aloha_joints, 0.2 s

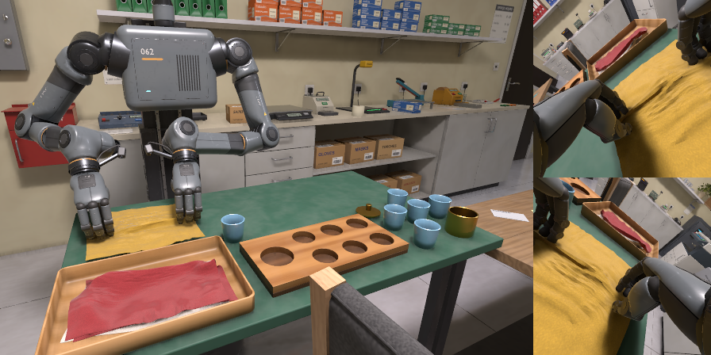R joints -22 42 -24 133 6 -59 40, 414 -229 17, 2 6 -100, 100 5 2, 17, tips 17 29 123, 25 63 125, 6 63 124, -14 61 121. L joints 16 19 -66 113 -12 -85 71, 416 -50 16, -1 -5 -100, -100 6 0, 17, tips 17 -30 123, 25 -63 125, 6 -64 124, -14 -62 121. Torso joints 670. Base. Camera 1167 -159 381, -86 39 -34, 42 91 1
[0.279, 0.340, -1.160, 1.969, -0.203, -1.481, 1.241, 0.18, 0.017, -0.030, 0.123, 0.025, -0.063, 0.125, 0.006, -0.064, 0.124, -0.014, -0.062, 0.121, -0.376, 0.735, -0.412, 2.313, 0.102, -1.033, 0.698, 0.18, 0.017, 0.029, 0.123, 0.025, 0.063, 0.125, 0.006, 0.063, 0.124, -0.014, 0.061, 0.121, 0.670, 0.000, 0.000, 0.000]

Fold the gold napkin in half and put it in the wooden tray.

[0.280, 0.338, -1.160, 1.962, -0.201, -1.476, 1.242, 0.07, 0.018, -0.038, 0.121, 0.025, -0.059, 0.124, 0.006, -0.063, 0.124, -0.014, -0.060, 0.121, -0.371, 0.732, -0.414, 2.305, 0.102, -1.029, 0.697, 0.09, 0.017, 0.036, 0.122, 0.025, 0.060, 0.124, 0.006, 0.063, 0.124, -0.013, 0.059, 0.121, 0.670, 0.000, 0.000, 0.000]
